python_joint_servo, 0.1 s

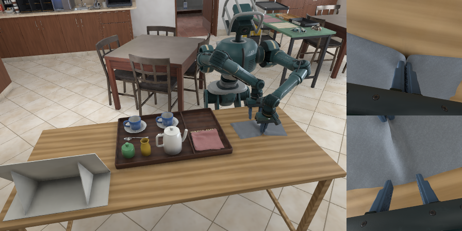R joints 111 2 -122 109 -89 56 -73, 371 28 36, 18 0 -98, -6 -100 -1, 46. L joints 94 9 -111 71 -73 76 55, 495 24 28, -13 0 -99, -6 -100 0, 3. Torso joints 353. Base. Camera 1495 -584 863, -83 8 -56, 12 99 -4
right.servo_j([1.940, 0.027, -2.133, 1.897, -1.561, 0.984, -1.270])
right.gripper.move(0.046)
left.servo_j([1.642, 0.161, -1.941, 1.244, -1.272, 1.325, 0.951])
left.gripper.move(0.003)
torso.move(0.353)
base.move(0.000, 0.000, 0.000)

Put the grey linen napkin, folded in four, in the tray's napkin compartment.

right.servo_j([1.912, 0.036, -2.139, 1.843, -1.537, 0.983, -1.337])
left.servo_j([1.653, 0.166, -1.935, 1.256, -1.267, 1.334, 0.957])
left.gripper.move(0.004)
